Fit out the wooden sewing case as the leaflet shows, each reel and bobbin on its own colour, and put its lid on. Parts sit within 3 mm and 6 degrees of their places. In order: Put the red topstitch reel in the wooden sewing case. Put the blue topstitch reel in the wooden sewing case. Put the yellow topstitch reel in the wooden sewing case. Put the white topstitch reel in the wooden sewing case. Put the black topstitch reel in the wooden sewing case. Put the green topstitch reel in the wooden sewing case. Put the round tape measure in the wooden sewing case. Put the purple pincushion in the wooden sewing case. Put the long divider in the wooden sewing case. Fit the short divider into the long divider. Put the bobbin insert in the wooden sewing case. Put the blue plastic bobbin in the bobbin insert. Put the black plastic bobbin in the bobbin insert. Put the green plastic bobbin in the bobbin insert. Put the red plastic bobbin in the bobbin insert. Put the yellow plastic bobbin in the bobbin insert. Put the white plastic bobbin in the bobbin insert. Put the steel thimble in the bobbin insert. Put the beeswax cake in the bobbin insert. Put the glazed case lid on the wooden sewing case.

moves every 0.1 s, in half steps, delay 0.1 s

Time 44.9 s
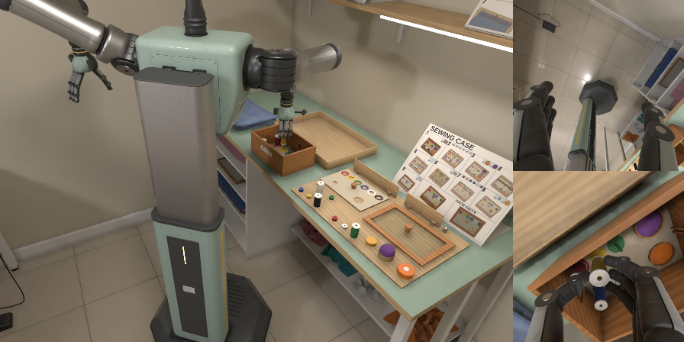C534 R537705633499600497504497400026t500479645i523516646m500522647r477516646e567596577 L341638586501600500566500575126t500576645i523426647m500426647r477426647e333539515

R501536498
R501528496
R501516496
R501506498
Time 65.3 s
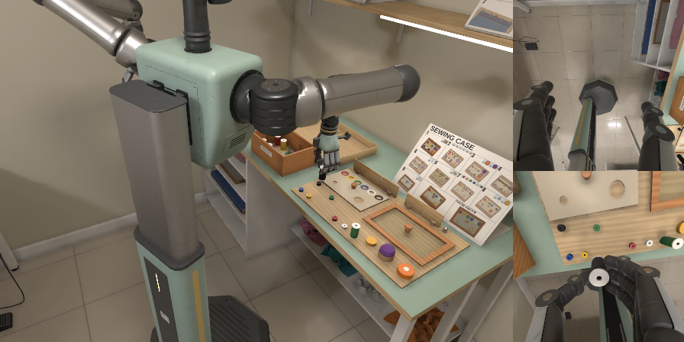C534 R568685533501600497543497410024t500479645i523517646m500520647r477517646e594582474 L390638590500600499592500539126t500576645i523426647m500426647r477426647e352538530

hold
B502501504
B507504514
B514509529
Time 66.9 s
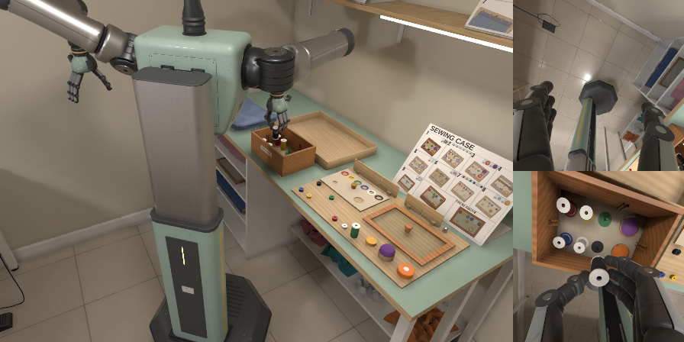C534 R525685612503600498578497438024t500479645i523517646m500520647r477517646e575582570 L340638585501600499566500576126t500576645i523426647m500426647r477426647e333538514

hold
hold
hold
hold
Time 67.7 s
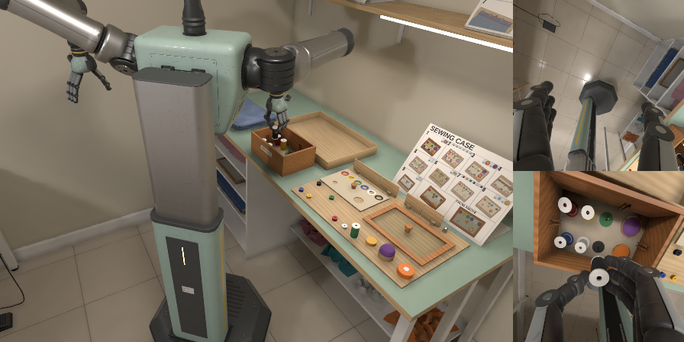C534 R525685612502600498579497438024t500479645i523517646m500520647r477517646e575582571 L340638585501600499565500576126t500576645i523426647m500426647r477426647e332538515

R505506498
R507516498501500503500
R506530496
R504542495
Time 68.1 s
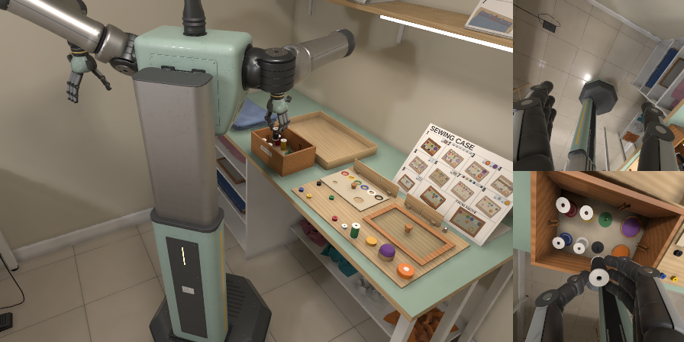C534 R526686611502600498579497438024t500479645i523517646m500520647r477517646e575583570 L341638585501600500565500576126t500576645i523426647m500426647r477426647e332538515

R501550496
R503550499
R501540498
R501528498
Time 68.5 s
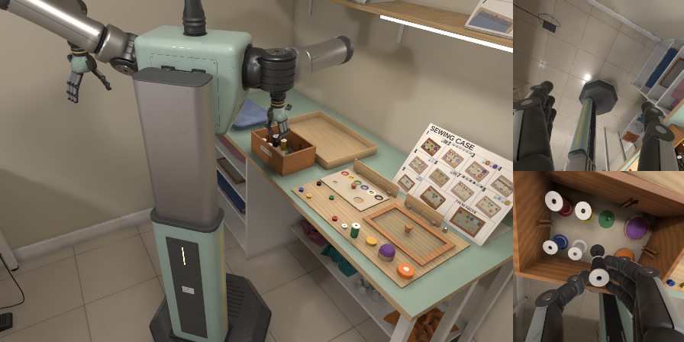C534 R526697611501600499579498438024t500479645i523517646m500520647r477517646e574589571 L341638585501600500566500576126t500576645i523426647m500426647r477426647e332538515

R501520498
R501518496
R501524496
R501530498
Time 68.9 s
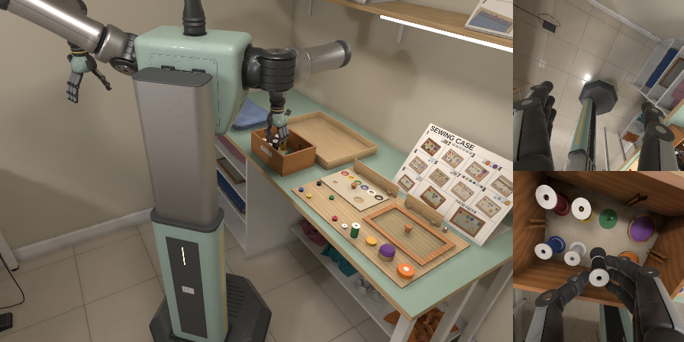C534 R526702611501600499579498438024t500479645i523517646m500520647r477517646e574593571 L341638585501600500565500576126t500576645i523426647m500426647r477426647e332538515

R501536498
R501536498
R501528496
R501518496
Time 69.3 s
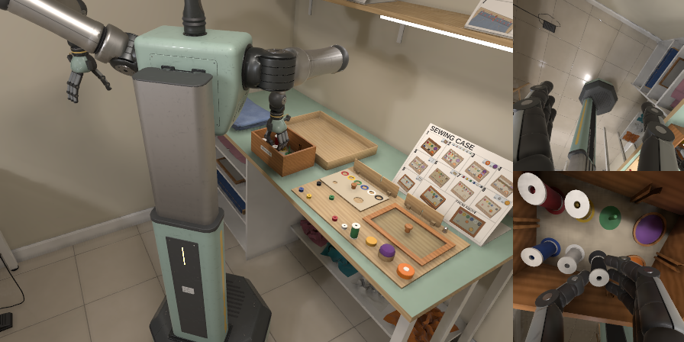C534 R526709611501600499579498438024t500479645i523517646m500520647r477517646e572597572 L341638585501600500565500576126t500576645i523426647m500426647r477426647e332538515

hold
hold
hold
R503500497t500502500m500497499
R506500496t500501500m500500501
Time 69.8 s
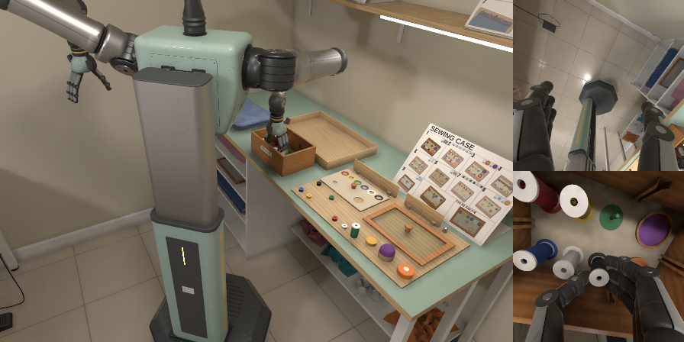C534 R526713611501600499579498438024t500479645i523517646m500520647r477517646e571599572 L341638585501600500565500576126t500576645i523426647m500426647r477426647e332538515

Rt500499500i500501500m500501500r500501500
hold
Rt500499499i500502500m500502499r500502500
Ri500502500m500502500r500502500
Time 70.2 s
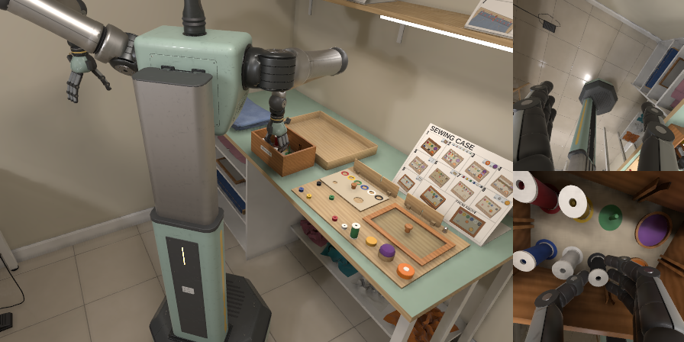C534 R526713611501600499579498438026t500478645i523517646m500521648r477517646e572599572 L341638585501600500565500576126t500576645i523426647m500426647r477426647e332538515

Rt500497500i500504500m500504500r500504500
Rt500497500
Rt500497500
R501494498
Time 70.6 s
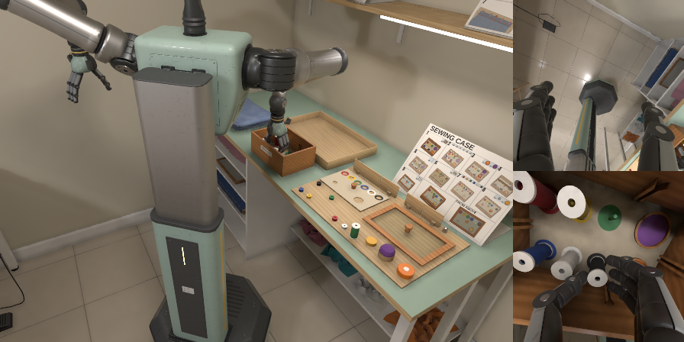C534 R527713611501600499579498438031t500475645i523521646m500524647r477521646e572599572 L341638585501600500566500576126t500576645i523426647m500426647r477426647e332538515

R501478498t500500499i500502500r500502500
R501458496t500499500i500503500m500501499r500503500
R505440491t500498500i500504500m500502499r500504500
R516430480e523454485
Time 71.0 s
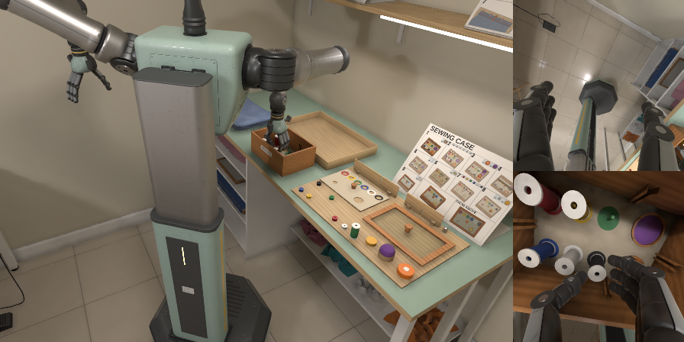C534 R527708611501600499579498438034t500474645i523523646m500525647r477523646e573596571 L341638585501600499566500576126t500576645i523426647m500426647r477426647e332538515

R538436463500502500500m500501500
R556450442500506500500
R567468429499512502500
R574478423500518500500
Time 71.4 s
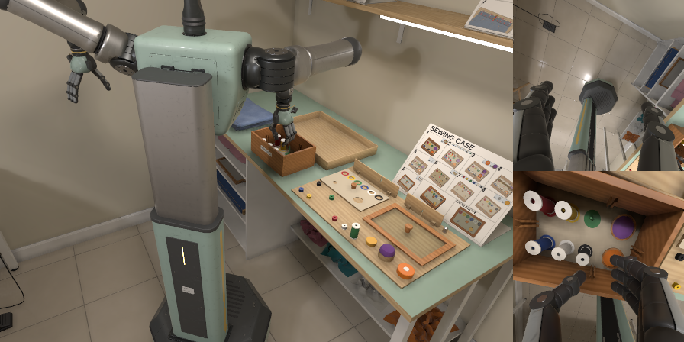C534 R534695603501600499577498436037t500472645i523526646m500527647r477526646e582587563 L340638585501600499566500576126t500576645i523426647m500426647r477426647e332538515

R576488422498522499500
R576494422500526500500i500501501r500501501
R575498421500528500500
R575498419500528500500e539500391
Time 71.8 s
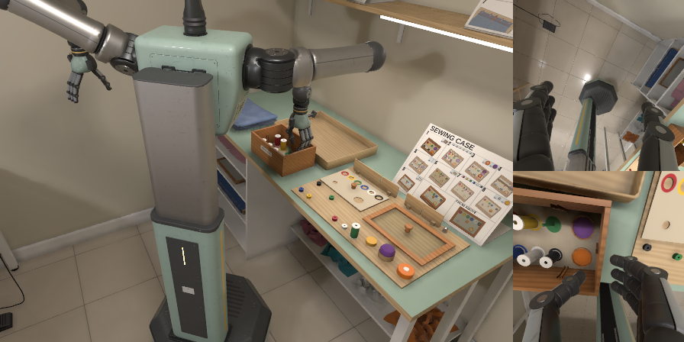C534 R548692589501600499568499427037t500472645i523526646m500527647r477526646e596586542 L341638585501600500565500576126t500576645i523426647m500426647r477426647e332538515

R575498421500528500500e531498390
R573498421500528500500
R571500420500528500500
R572500418500530500500
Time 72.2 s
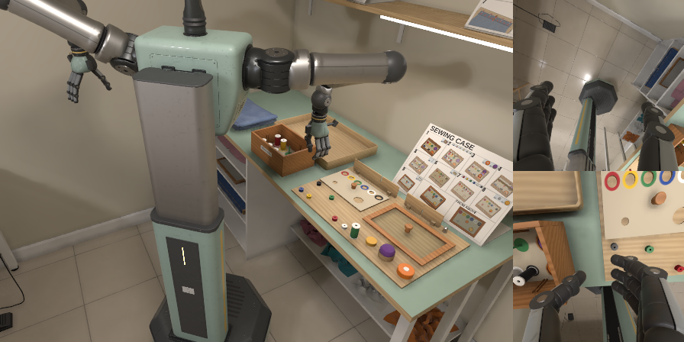C534 R567692570500600499548499412037t500472645i523527647m500527647r477527647e603586516 L341638585501600500565500576126t500576645i523426647m500426647r477426647e332538515

R568500415500530500500
R565498413500528500500
R560498409500528500500
R556500408500528500500
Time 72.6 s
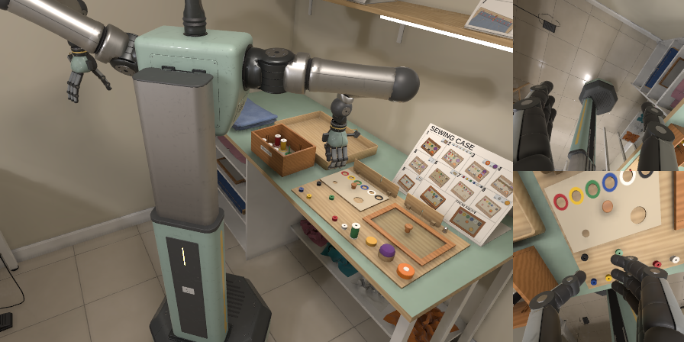C534 R582692551500600500528500404037t500472645i523527647m500527647r477527647e602589488 L341638585501600500565500576126t500576645i523426647m500426647r477426647e332538515

R549500403501528498500
R543498398501530498500e451494398
R532498397500530500500e448480406
R522498395500528500500e441480412
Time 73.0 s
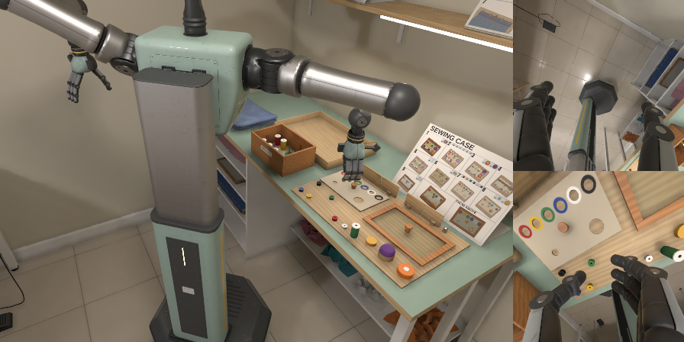C534 R593692530500600500506500400037t500472645i523527647m500527647r477527647e592590463 L341638585501600500565500576126t500576645i523426647m500426647r477426647e332538515

R508500394501526498500e432486414
R495502393501526498500e424486418
R489506393500520500500e423488422
R486514396500516500500e423490432
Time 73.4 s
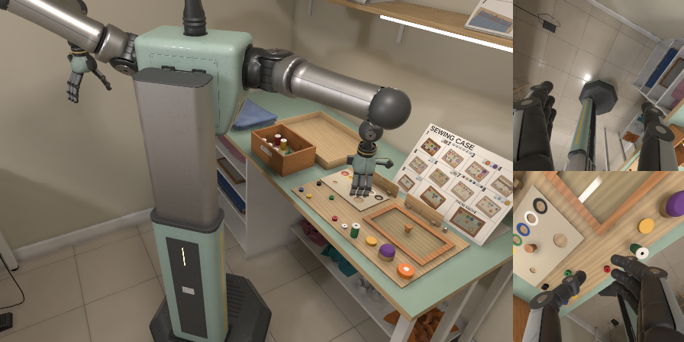C534 R596692510500600501488501401037t500472645i523527647m500527647r477527647e578587444 L341638584501600500566500576126t500576645i523426647m500426647r477426647e332538515

R488532408500510500500e445480458
R490544430500504500500e478466485
R495544456498502499500e503468503
R499536480e512490509
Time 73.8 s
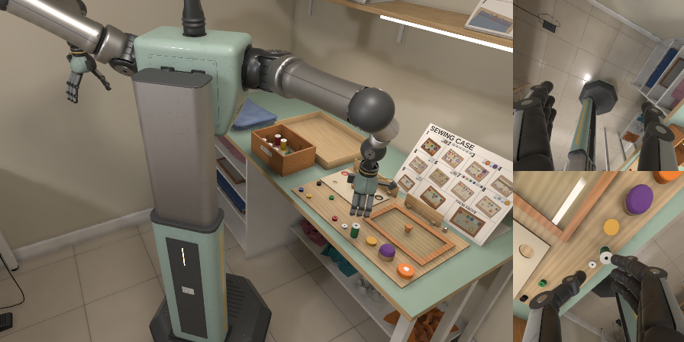C534 R593697488500600501478501403037t500472645i523527647m500527647r477527647e566582434 L341638584501600500565500576126t500576645i523426647m500426647r477426647e332539515

R500522496e509498505
Re502500501
hold
hold
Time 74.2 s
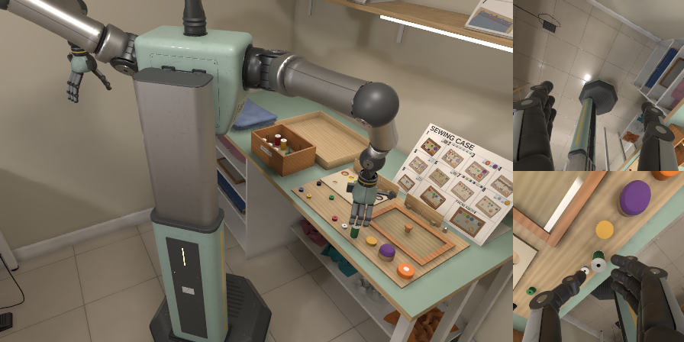C534 R593704484500600500477500403037t500472645i523527647m500527647r477527647e568581436 L341638584501600500565500576126t500576645i523426647m500426647r477426647e332538515

hold
hold
R499500502
R499500504
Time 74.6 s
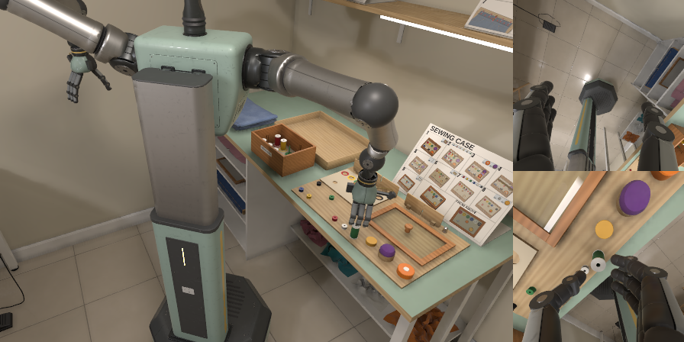C534 R593704484500600500477500403037t500472645i523527647m500527647r477527647e568581436 L341638584501600500566500576126t500576645i523426647m500426647r477426647e332538515

hold
hold
hold
R500514500
R501528498
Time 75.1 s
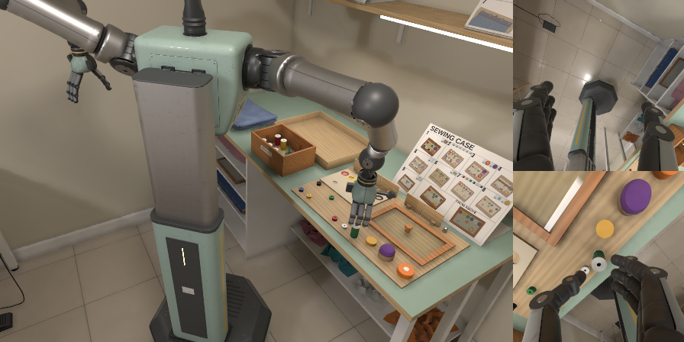C534 R593704484500600500477500403037t500472645i523527647m500527647r477527647e568581436 L341638584501600500566500576126t500576645i523426647m500426647r477426647e332538515

R503536499
R501538498
R500532500
R500520500e504516501
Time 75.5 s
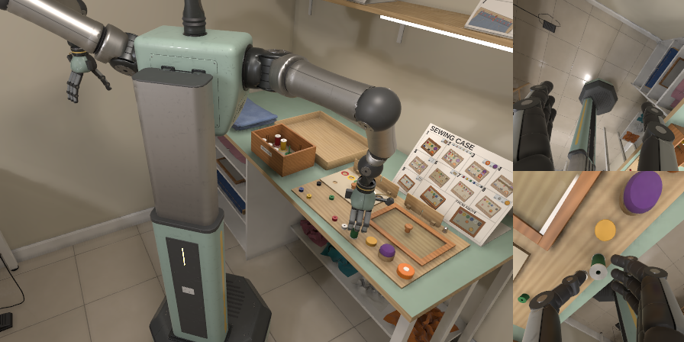C534 R593712484500600500477500403037t500472645i523527647m500527647r477527647e571584438 L341638584501600500565500576126t500576645i523426647m500426647r477426647e332538515

R500508500
hold
hold
Rt500501500i500497500m500498500r500497500
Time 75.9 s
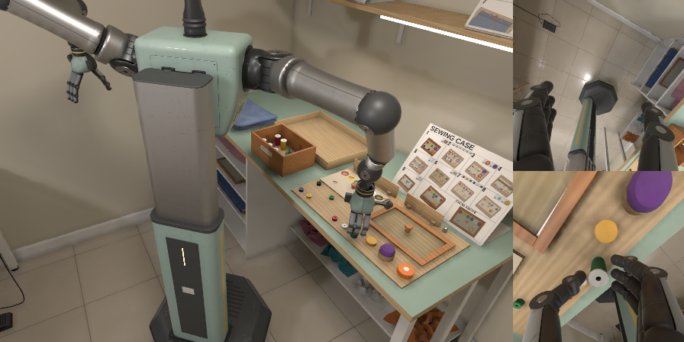C534 R593714484500600500477500403037t500472645i523527647m500527647r477527647e572587438 L341638584501600500565500576126t500576645i523426647m500426647r477426647e332539515

Rt500505500i500494500m500495500r500494500
Rt500508500m500495500
Rt500505500i500494500m500495500r500494500
Rt500505500i500494500m500495500r500494500
Rt500504500m500495500
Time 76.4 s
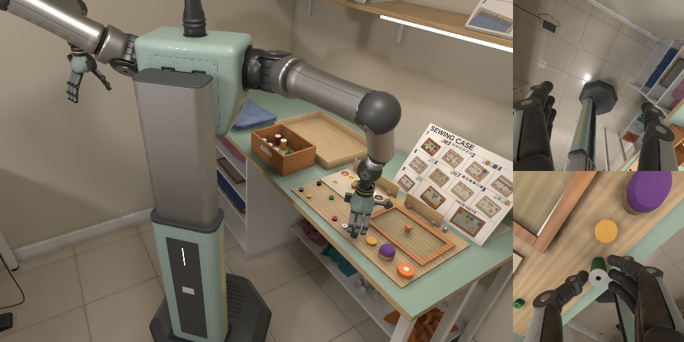C534 R593714484500600500477500403029t500477645i523522647m500522647r477522647e572586438 L341638584501600500565500576126t500576645i523426647m500426647r477426647e332539515

Rt500502499i500499499m500499499r500499499
Rt500504499i500499499m500498499r500499499
R500496500
R500480500t500504499i500498500m500496499r500498500
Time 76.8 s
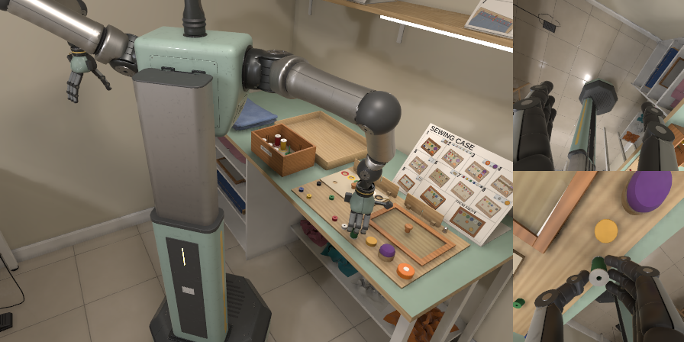C534 R593714484500600500477500403025t500479645i523517646m500521647r477517646e572586438 L341638584501600500565500576126t500576645i523426647m500426647r477426647e332539515

R499458502m500495499
R499430508e480464486
R501410520e481460488
R504410536500498500500e493462497
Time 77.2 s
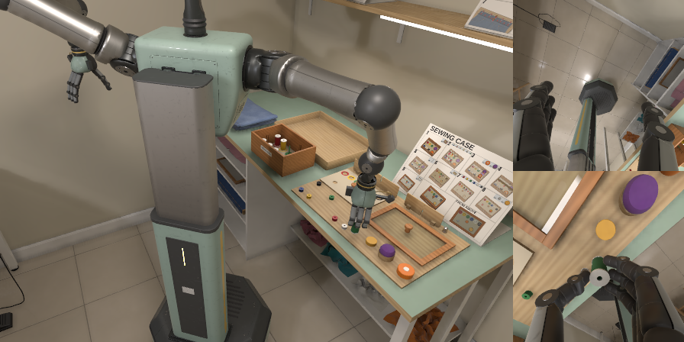C534 R593705485500600500477500403024t500480645i523516646m500521647r477516646e569581437 L341638584501600500566500576126t500576645i523426647m500426647r477426647e332539515

R506422552499496502500e514474514
R511440573499496502500e537490531
R515458591500496500500e556506549
R514476604498494499500e570520563
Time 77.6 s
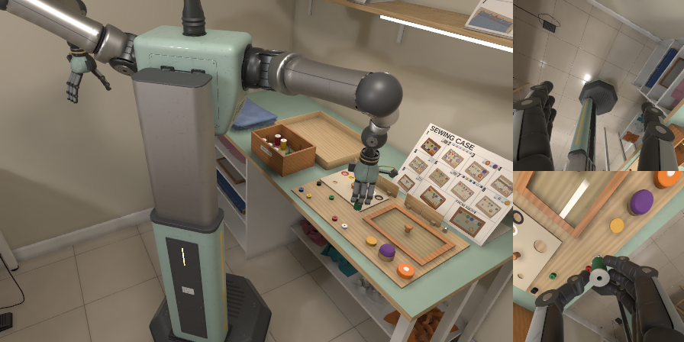C534 R594688496500600500479500402024t500480645i523516646m500521647r477516646e571576439 L341638584501600500566500576126t500576645i523426647m500426647r477426647e332538515

R508490608497492501500e579526581
R500498609499492502500e574526588
R491500610500494500500e566526587
R479500607500494500500
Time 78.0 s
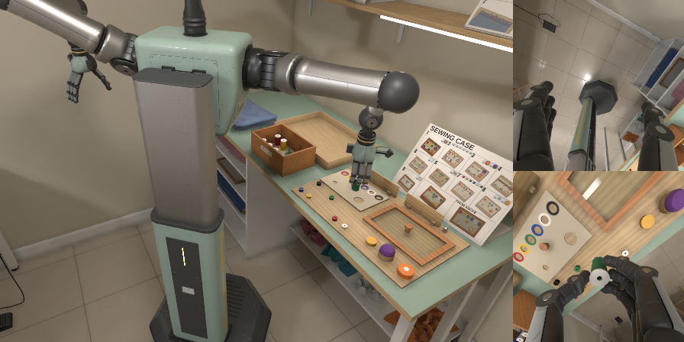C534 R596685519500600499484499401024t500480645i523516646m500521647r477516646e587580455 L341638584501600500566500576126t500576645i523426647m500426647r477426647e332538515

R469498604500494500500
R463498604500494500500
R460500600500492500500
R456500599500492500500
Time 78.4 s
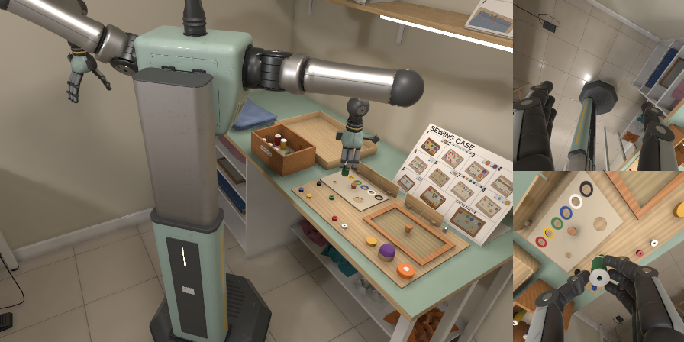C534 R590685542500600499489499401024t500480645i523516646m500521647r477516646e598585476 L341638585501600500565500576126t500576645i523426647m500426647r477426647e332538515

R453500596500494500500
R450498594500494500500
R445498595500494500500
R446498593500494500500e497510616
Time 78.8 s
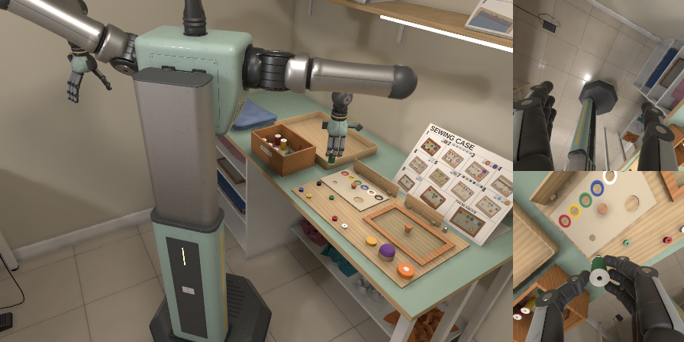C534 R580685564500600499494499400024t500480645i523516646m500521647r477516646e603590501 L341638585501600500566500576126t500576645i523426647m500426647r477426647e332538515

R442500591500492500500e488504617
R442498591501492498500e479488623
R441498589500494500500e471474622
R445496590500494500500e463472614
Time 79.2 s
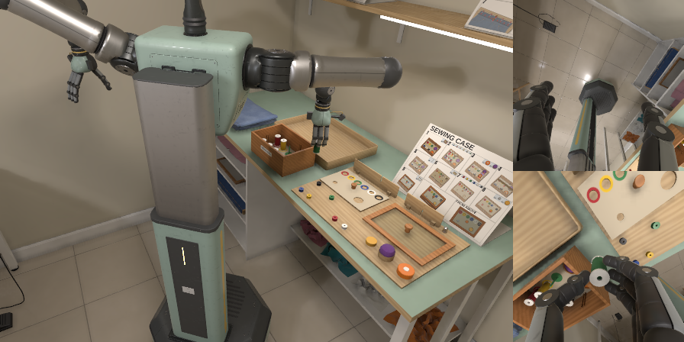C534 R569685583500600498499498400024t500480645i523516646m500521647r477516646e601591527 L341638585501600500565500576126t500576645i523426647m500426647r477426647e332538515

R443498590500494500500e455474609
R443500590e447480602
R445500590e443488594
R447500583e438484586
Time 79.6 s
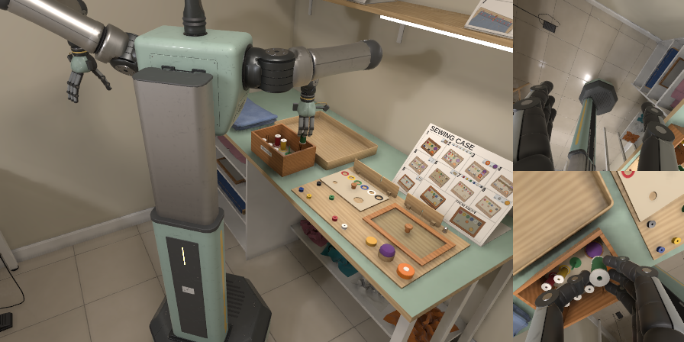C534 R556685603500600497503497400024t500480645i523516646m500521647r477516646e591585551 L341638585501600500565500576126t500576645i523426647m500426647r477426647e332538515

R454502572502498501500
R468504550
R485510524
R495508507
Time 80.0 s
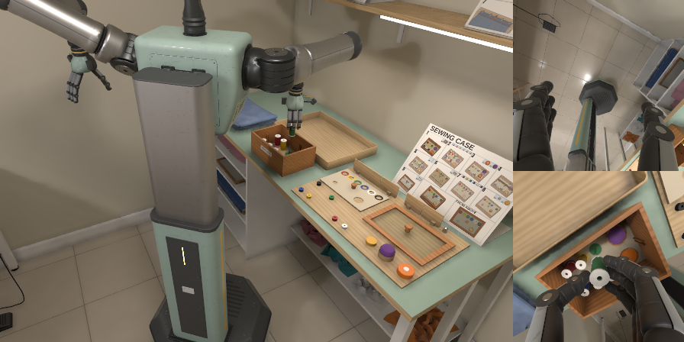C534 R545686622500600497504497400024t500480645i523516646m500521647r477516646e579583566 L340638585501600499566500576126t500576645i523426647m500426647r477426647e332538515

hold
hold
hold
hold
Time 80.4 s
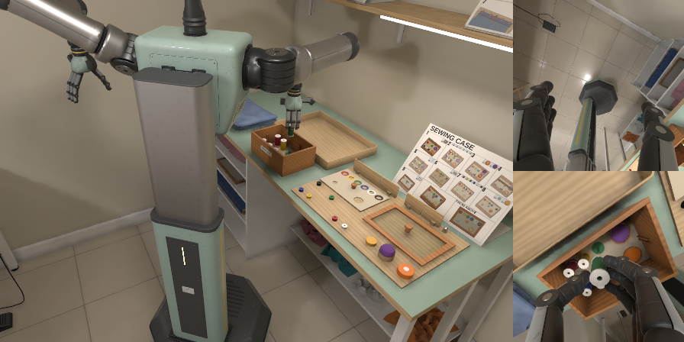C534 R544687623500600498504498400024t500480645i523516646m500521647r477516646e578584567 L341638585501600500565500576126t500576645i523426647m500426647r477426647e332538515

hold
R501498496
R502498494
hold
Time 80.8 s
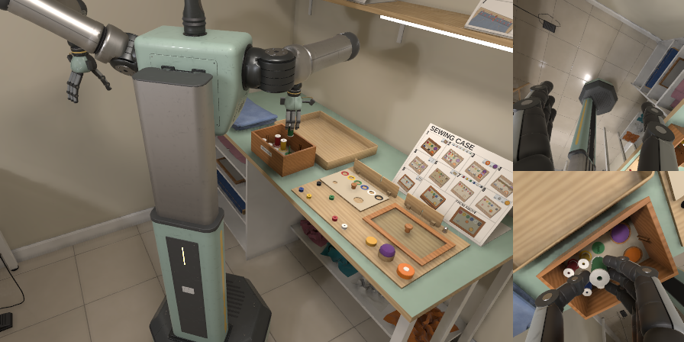C534 R544687623500600498504498400024t500480645i523516646m500521647r477516646e578584567 L341638585501600499565500576126t500576645i523426647m500426647r477426647e332538515

hold
hold
R501518498
R501540496
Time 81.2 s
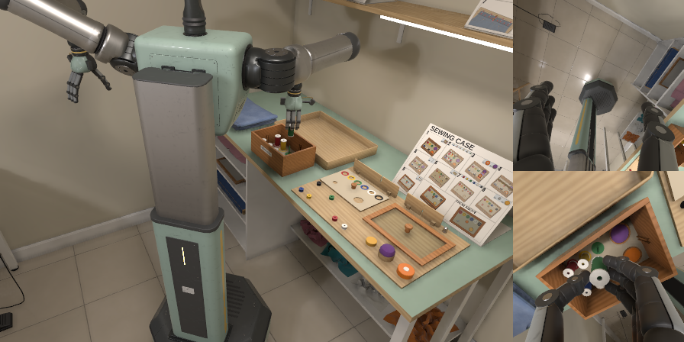C534 R544687623500600498504498400024t500480645i523516646m500521647r477516646e579584567 L341638585501600500565500576126t500576645i523426647m500426647r477426647e332538515

R501552496
R501550498
R501540498
R501526498
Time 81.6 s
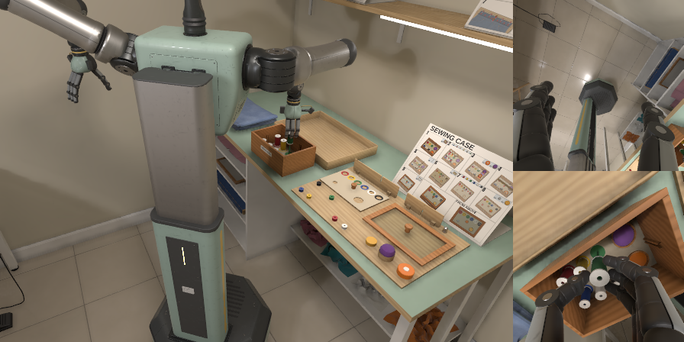C534 R544698623500600498504498400024t500480645i523516646m500521647r477516646e577590568 L341638585501600500565500576126t500576645i523426647m500426647r477426647e332538515

R501520498
R501518496
R501524496
R501532498
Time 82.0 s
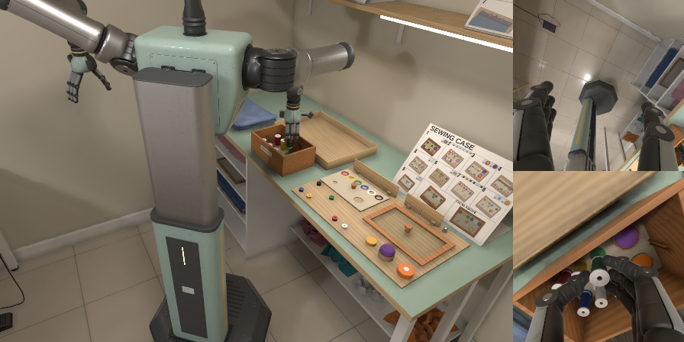C534 R544703623500600498504498400024t500480645i523516646m500521647r477516646e576593569 L341638585501600500565500576126t500576645i523426647m500426647r477426647e332538515

R501538498
R503534499
R501528496
R501516498
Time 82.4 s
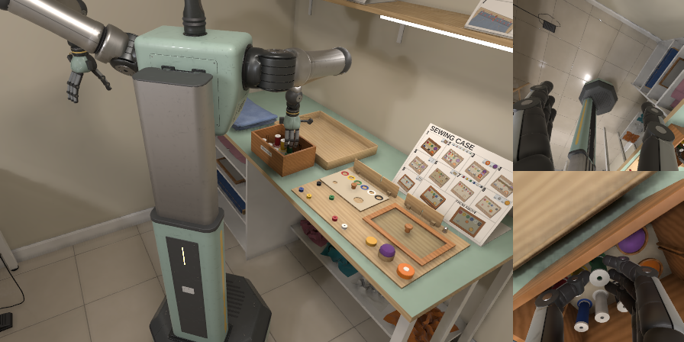C534 R544711623500600498504498400024t500480645i523516646m500521647r477516646e574598570 L341638585501600500565500576126t500576645i523426647m500426647r477426647e332538515

hold
R501500498
R501500498
hold
Rt500502500m500496499
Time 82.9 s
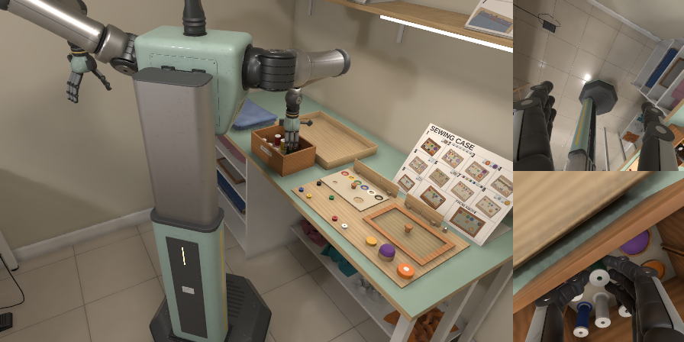C534 R544713623500600498504498400024t500480645i523516646m500521647r477516646e574599570 L341638585501600500565500576126t500576645i523426647m500426647r477426647e332538515

R502498494t500501500m500499500
Rt500499500m500501500
Ri500501500r500501500
R501500496t500499500i500502500m500501500r500502500
Rt500499500m500501500
Rt500497500i500504500m500503500r500504500
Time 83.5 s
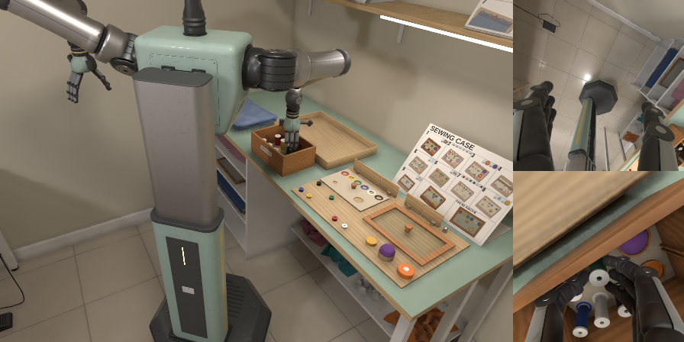C534 R544713622500600498504498400027t500478645i523516646m500522647r477516646e574599570 L341638585501600500565500576126t500576645i523426647m500426647r477426647e332538515

Rt500496500i500504500r500504500
Rm500502500
Rt500498500i500504500m500500499r500504500
R501494498m500499500
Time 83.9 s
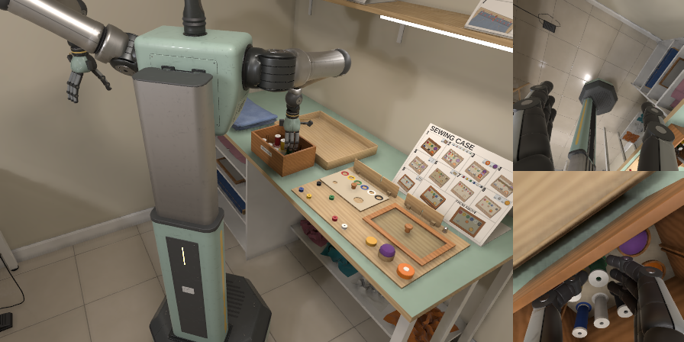C534 R544713622500600498504498400033t500475645i523520646m500525647r477520646e574599570 L341638585501600500566500576126t500576645i523426647m500426647r477426647e332538515

R501478498i500503500r500503500e501482503
R501458496t500499500i500503500m500501500r500503500
R506440489t500495500i500506500m500504500r500506500
R514432475500502500500t500492500i500509500m500508500r500509500
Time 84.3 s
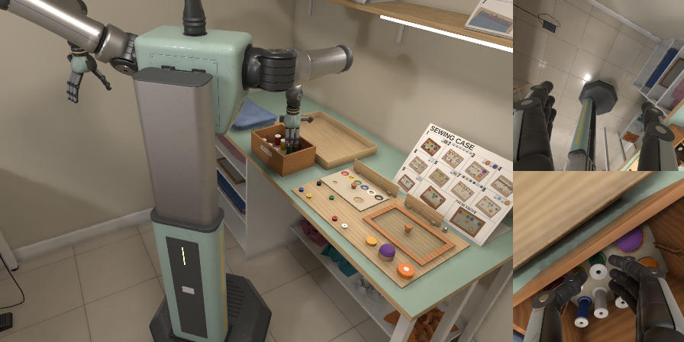C534 R544707622500600498504498400033t500474645i523524646m500524647r477524646e575596570 L341638585501600499565500576126t500576645i523426647m500426647r477426647e332538515

R530436454500504500500t500489500i500511500m500510500r500511500
R544450433500506500500t500489500i500511500m500511500r500511500
R554468418499510502500
R560480409499514502500
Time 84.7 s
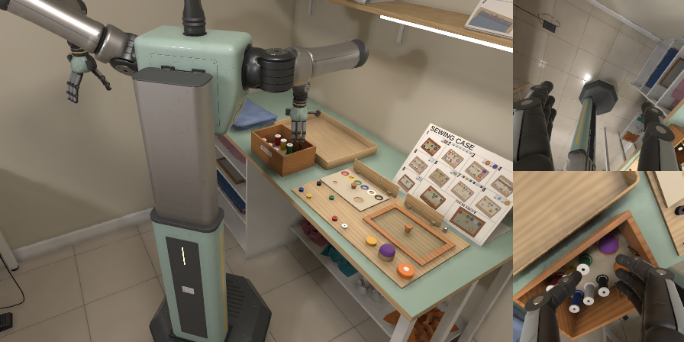C534 R551694611500600499500499400054t500464645i523535646m500535647r477535646e585588560 L341638585501600499565500576126t500576645i523426647m500426647r477426647e332538515

R559490407500520500500
R559494407498524499500
R559496407498528499500e539496403
R558498409500530500500e534496399
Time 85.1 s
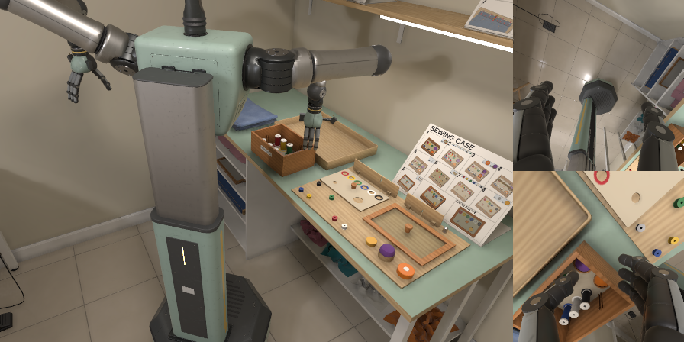C534 R563693593500600499487499401060t500461645i523538646m500538647r477538646e597587539 L341638585501600500565500576126t500576645i523426647m500426647r477426647e332538515

R558500409500532500500
R557500406500532500500
R557498406500532500500
R555498405500532500500
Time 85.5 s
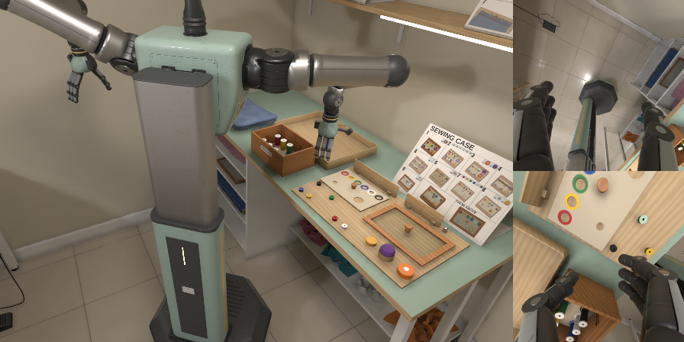C534 R577692570499600499461499408060t500461645i523538646m500538647r477538646e603587514 L341638585501600500566500576126t500576645i523426647m500426647r477426647e332538515

R553500405500532500500
R551500404500532500500
R547498402498532499500
R546498402499532497500
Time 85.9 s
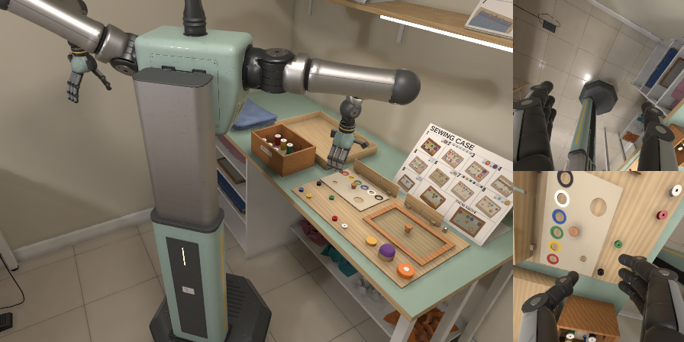C534 R588693552499600500442499419060t500461645i523538646m500538647r477538646e601589487 L341638585501600500565500576126t500576645i523426647m500426647r477426647e332538515

R544500401501532498500
R544500401500532500500
R543498398500532500500
R540498400500532500500
